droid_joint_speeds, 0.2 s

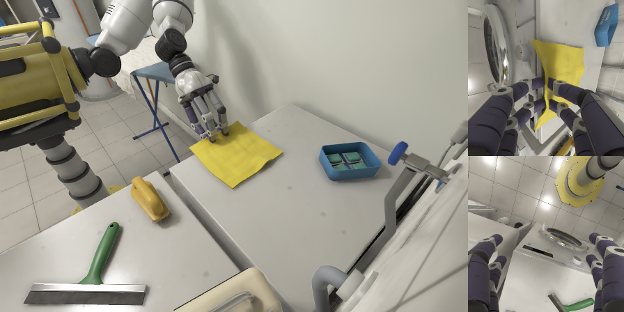R joints 111 33 -80 108 -67 104 140, 567 -163 964, 0 0 -100, -48 88 0, 202, tips 30 -117 235, 29 116 235, -29 116 235, -29 -116 235. L joints 14 130 -16 140 -110 36 72, 589 581 876, 67 8 -74, 74 9 67, 0, tips 29 9 235, 29 -16 235, -29 -13 235, -29 12 235. Torso joints 402. Camera 1189 292 1396, -62 37 -69, 54 84 -4

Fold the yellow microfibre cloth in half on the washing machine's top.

[0.01, 0.01, 0.01, 0.00, 0.01, 0.01, 0.00, 0.00, 0.000, 0.000, 0.000, 0.000, 0.000, 0.000, 0.000, 0.000, 0.000, 0.000, 0.000, 0.000, -0.24, 0.06, 0.54, -0.50, 1.50, 0.32, -1.18, 1.00, -0.001, 0.020, 0.012, 0.000, -0.023, 0.017, 0.000, -0.027, 0.019, 0.000, 0.027, 0.014, -0.007]
